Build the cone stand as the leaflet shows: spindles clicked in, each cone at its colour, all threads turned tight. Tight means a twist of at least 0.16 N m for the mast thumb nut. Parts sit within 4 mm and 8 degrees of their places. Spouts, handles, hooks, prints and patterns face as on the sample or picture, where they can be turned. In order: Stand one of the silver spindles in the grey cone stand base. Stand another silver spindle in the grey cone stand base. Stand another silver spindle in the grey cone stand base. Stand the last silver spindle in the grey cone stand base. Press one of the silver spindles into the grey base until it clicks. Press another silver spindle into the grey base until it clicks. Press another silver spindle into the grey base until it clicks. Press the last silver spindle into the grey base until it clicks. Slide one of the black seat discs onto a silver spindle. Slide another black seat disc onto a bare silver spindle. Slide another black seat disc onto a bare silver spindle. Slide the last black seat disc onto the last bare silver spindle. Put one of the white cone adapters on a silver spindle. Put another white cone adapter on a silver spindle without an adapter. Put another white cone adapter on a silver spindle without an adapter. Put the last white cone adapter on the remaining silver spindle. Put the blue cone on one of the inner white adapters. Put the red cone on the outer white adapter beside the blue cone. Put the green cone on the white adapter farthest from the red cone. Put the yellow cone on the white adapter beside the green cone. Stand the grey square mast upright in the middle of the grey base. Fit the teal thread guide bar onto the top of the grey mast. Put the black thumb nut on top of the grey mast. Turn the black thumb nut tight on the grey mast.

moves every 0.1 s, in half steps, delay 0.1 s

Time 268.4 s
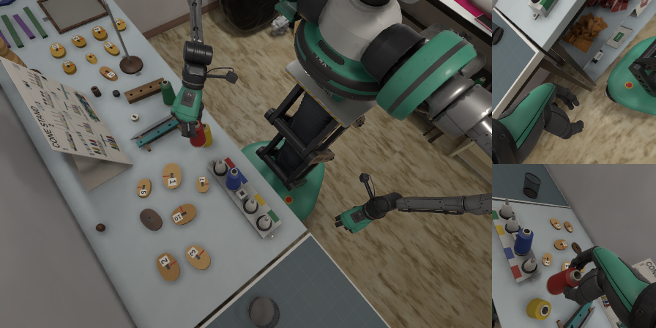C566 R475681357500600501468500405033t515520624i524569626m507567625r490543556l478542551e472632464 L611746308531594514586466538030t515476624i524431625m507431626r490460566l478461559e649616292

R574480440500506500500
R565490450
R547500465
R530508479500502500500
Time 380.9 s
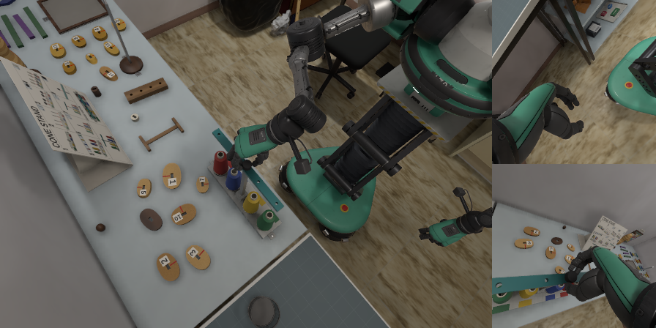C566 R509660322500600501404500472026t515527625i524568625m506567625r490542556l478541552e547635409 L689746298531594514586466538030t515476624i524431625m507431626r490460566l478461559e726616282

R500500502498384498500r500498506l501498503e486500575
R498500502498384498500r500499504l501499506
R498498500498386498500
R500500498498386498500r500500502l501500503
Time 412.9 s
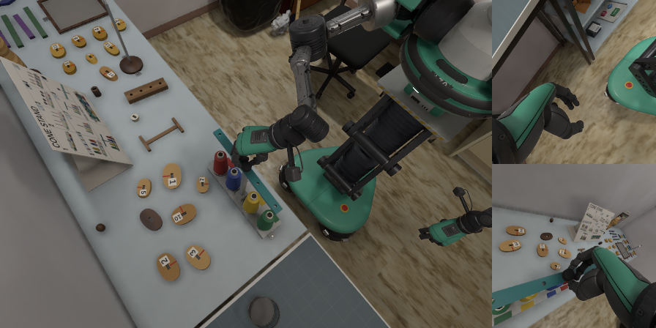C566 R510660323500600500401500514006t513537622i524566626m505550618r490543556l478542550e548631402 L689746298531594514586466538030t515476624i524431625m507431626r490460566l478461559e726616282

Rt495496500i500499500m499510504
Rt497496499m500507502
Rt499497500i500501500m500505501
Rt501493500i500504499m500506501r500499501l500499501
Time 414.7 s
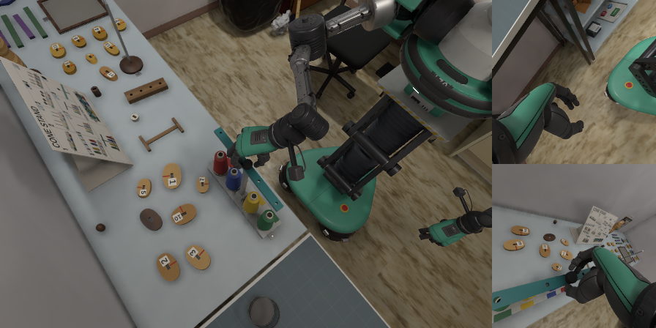C566 R509660322500600501400500495031t515524624i524570625m506570625r490540566l478539559e547631406 L689746298531594514586466538030t515476624i524431625m507431626r490460566l478461559e726616282

R498500502498420498500e485502567
R498500500498420498500
R500500500498426500500
R500500498498450500500
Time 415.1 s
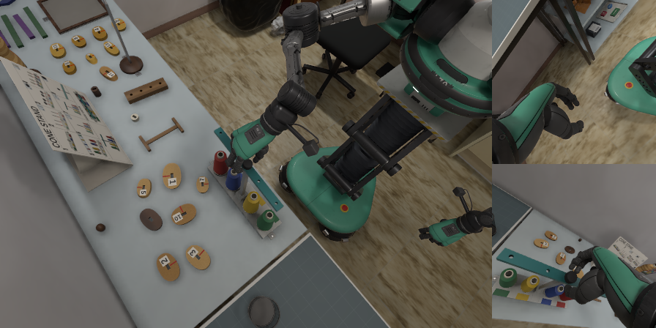C566 R509660322500600500417500444032t515523624i524571625m506570625r490540566l478539559e544632418 L689746298531594514586466538030t515476624i524431625m507431626r490460566l478461559e726616282

hold
R500500500
hold
hold
R500498500500502500500t500505500i500495500m500495500
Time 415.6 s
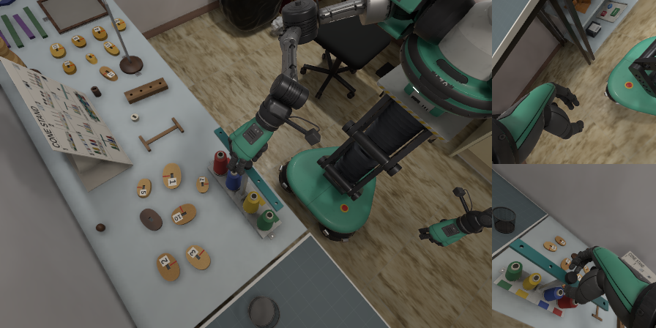C566 R509660322499600500423499437032t515523624i524571625m506570625r490540566l478539559e544632420 L689746298531594514586466538030t515476624i524431625m507431626r490460566l478461559e726616282

R500498500500504500500t500511500i500489500m500489500
Rt500509500i500491500m500492500
R500500500500504500500t501510498i499496499m500495498r500500499l500500499
Rt503525491i498490496m499491495r500500497l501500498
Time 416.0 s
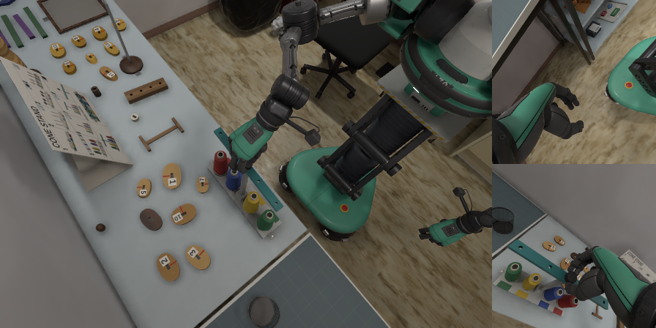C566 R509660322499600500421499438020t515528625i524564626m506563626r490540566l478539559e544632419 L689746298531594514586466538030t515476624i524431625m507431626r490460566l478461559e726616282

R500500500500504500500t505539480i497483492m499484490l501500497
R500500500500506500500t505539480i497480492m499482491r500500497
R500498500500510500500t505539480i497477491m500480490r500500497l501501497
R500498502500520500500t504537481r500500497
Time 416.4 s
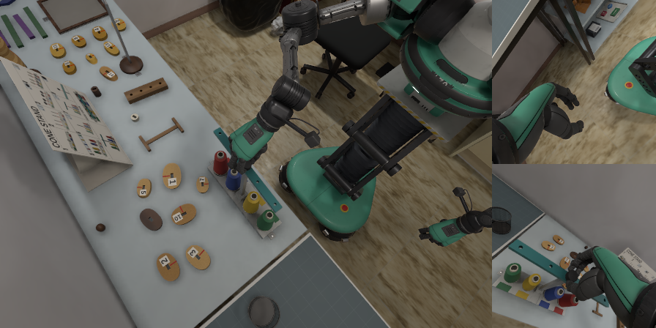C566 R509660322500600500419499442016t516533623i525564625m506563624r490540562l479539556e544632418 L689746298531594514586466538030t515476624i524431625m507431626r490460566l478461559e726616282

R500498502500532500500r500500497l500500498
R502498500500538500500t505539480i494479492r500500497l500500498
R502498498500538500500
R500498500502538500500t508537481i494482493m495480490r500501498l500501498
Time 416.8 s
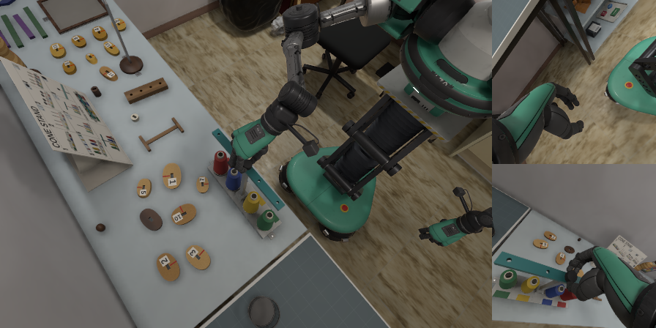C566 R509660322500600499407500463016t512532624i526562625m510564625r490540559l479540553e545632414 L689746298531594514586466538030t515476624i524431625m507431626r490460566l478461559e726616282

R500498500502538500500t509536482i495483493m495480491e503490469
R500498500500538500500t510534483i495484493m496481491r500501498
R500498502500540502500t512533484i495485494r499501499l500501499
R500498502500540500500t514533484r499501499
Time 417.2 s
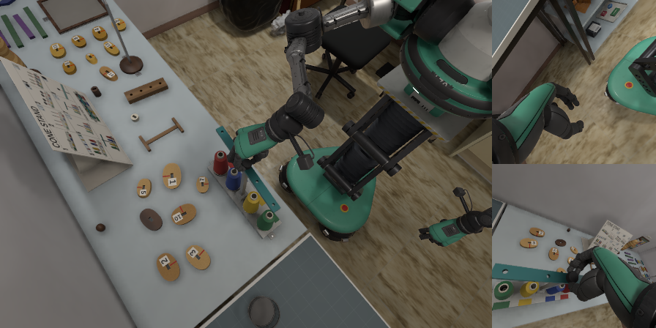C566 R509660322500600499401500488015t508532623i525561624m506564625r490541557l479541552e546631408 L689746298531594514586466538030t515476624i524431625m507431626r490460566l478461559e726616282

R498498502502538500500t516535483i496485494m499480491r499501499l500501499
R499498504502526500500t517536482m499480490r500502499
hold
Rt518537481i497483493
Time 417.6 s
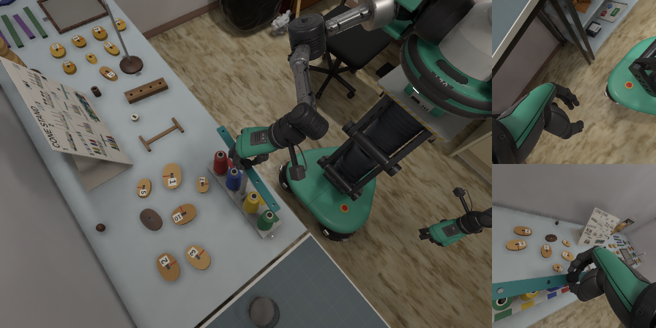C566 R510661322500600500400500506014t508533623i524561625m504563624r490543556l478542551e548631403 L689746298531594514586466538030t515476624i524431625m507431626r490460566l478461559e726616282

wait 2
Rt510520493i497491497m501490496
Rt499500500i499500500m500501500
Rt499499500i499501500
Rt500499500i499502500m500502500
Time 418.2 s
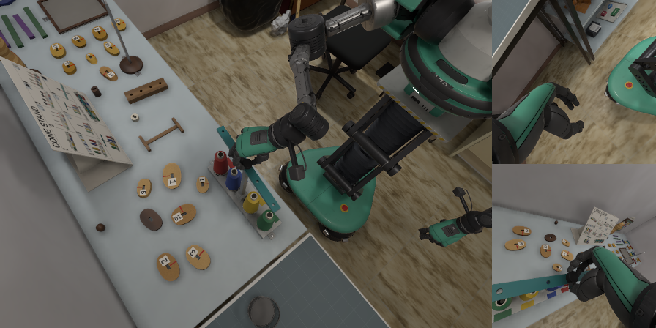C566 R509660322500600500400500506017t507531623i525562625m503564625r490543556l478542551e548631403 L689746298531594514586466538030t515476624i524431625m507431626r490460566l478461559e726616282

Rt502499500i500503500m500501500
Rt502498500i500503500m500503500
Rt505494500i500505500m501504500r500498503l500499503
Rt506494500i499505500m502503500r500497504
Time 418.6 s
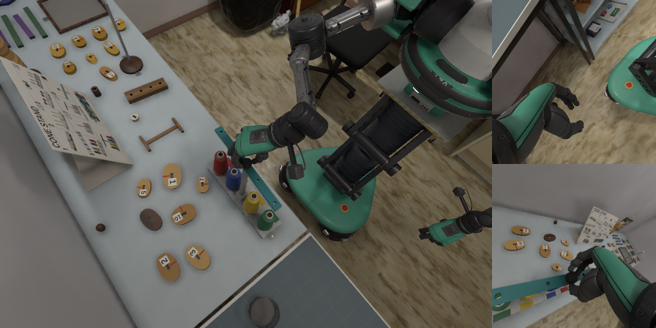C566 R509660322500600500400500507022t508529623i524566625m503566625r490543556l478542551e548631403 L689746298531594514586466538030t515476624i524431625m507431626r490460566l478461559e726616282

Rt505496501i499503501r500498506l501498506
Rt503499501r500499503
Rt502501501i500499500m501500500r500500502l500500503
Rr500500502l500500502
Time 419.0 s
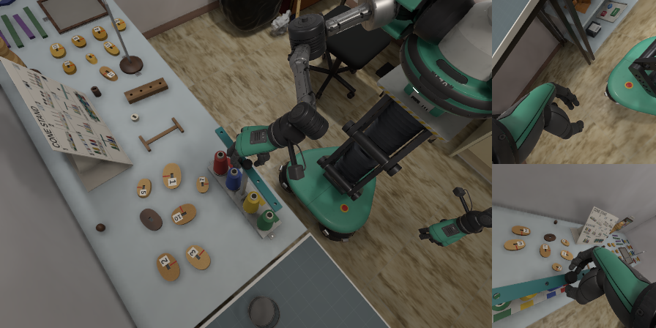C566 R509660322500600500400500507030t513524624i523570626m505568625r490540562l479539557e548631403 L689746298531594514586466538030t515476624i524431625m507431626r490460566l478461559e726616282

Rl500500502
Rr500500502
Rr500500502
Rt501497500i500503500m500504500r500500502
R500498500t501491500i500509500m500509500r500500502
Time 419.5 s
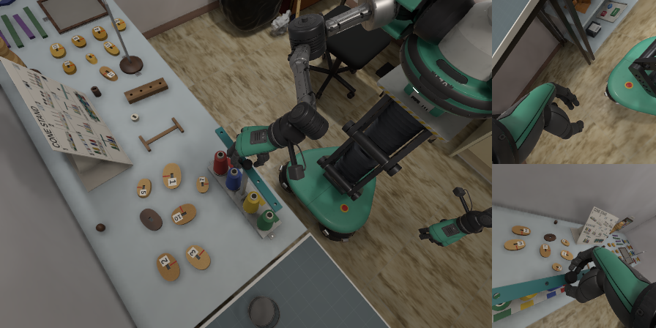C566 R509660322500600500400500507029t515525624i524569625m506569625r490540565l478540559e548631403 L689746298531594514586466538030t515476624i524431625m507431626r490460566l478461559e726616282

Rt500486500i500514500m500514500
R500496500t500483500i500517500m500517500
R500492500t500482500i500518500m500518500
R500474500t500481500i500518500m500518500
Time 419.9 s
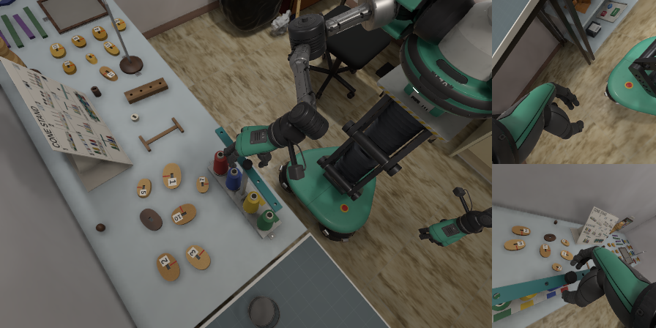C566 R509660322500600500400500507066t515507625i524588625m506588625r490540566l478540559e548631403 L689746298531594514586466538030t515476624i524431625m507431626r490460566l478461559e726616282

R501454506500498502500t500482498i500517499m500518500
R503450532500496510500t500487498
R507462564500492518500i500506499m500507500
R506486591499490523500e479508603
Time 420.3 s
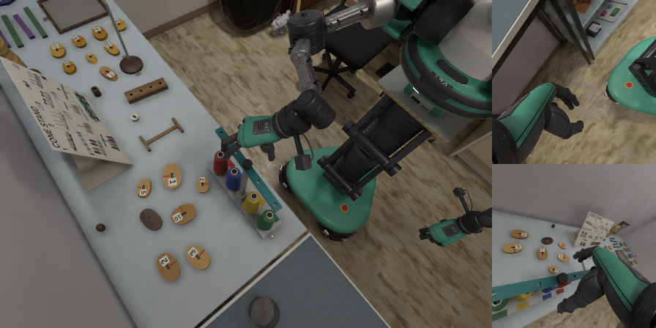C566 R510651328493600500400493504096t515488623i524605624m506606625r490540566l478540559e545629409 L689746298531594514586466538030t515476624i524431625m507431626r490460566l478461559e726616282

R507500601499492521500
R506504605501498504500
R507496603502504489500
R515486591501508479500
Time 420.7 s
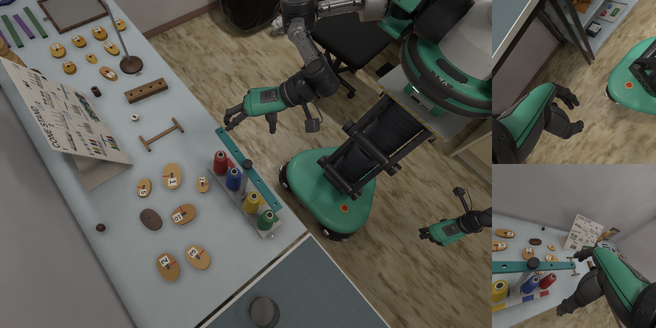C566 R511651348488599499401488501096t515487623i524606624m506606625r490540566l478540559e543630430 L689746298531594514586466538030t515476624i524431625m507431626r490460566l478461559e726616282

R522482577501510477500
R522484559500508482500
R516490543502504489500
R508496525
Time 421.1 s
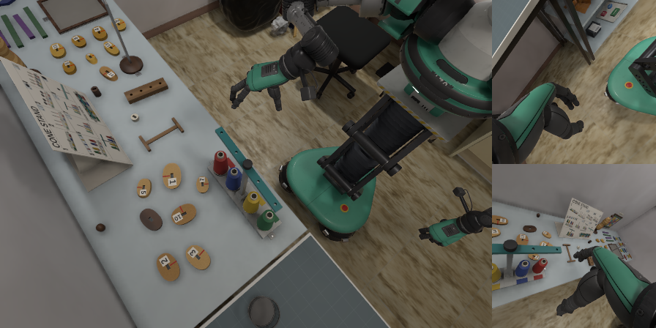C566 R515648361499600500400499506096t515487623i524606624m506606625r490540566l478540559e544629440 L689746298531594514586466538030t515476624i524431625m507431626r490460566l478461559e726616282

R502498510
hold
hold
hold
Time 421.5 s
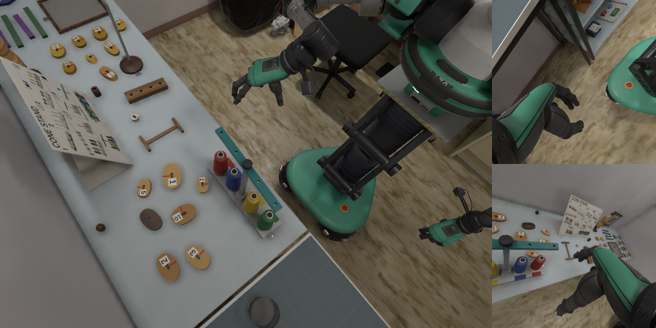C566 R515648362500600500400500506096t515487623i524606624m506606625r490540566l478540559e544629441 L689746298531594514586466538030t515476624i524431625m507431626r490460566l478461559e726616282

hold
hold
R500500498
hold
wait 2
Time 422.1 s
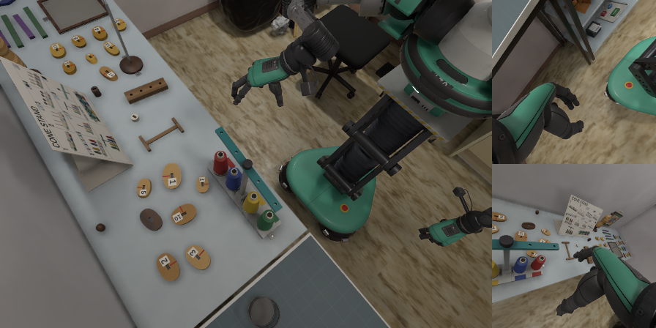C566 R515648362500600500400500506096t515487623i524606624m506606625r490540566l478540559e544629441 L689746298531594514586466538030t515476624i524431625m507431626r490460566l478461559e726616282

hold
hold
hold
hold
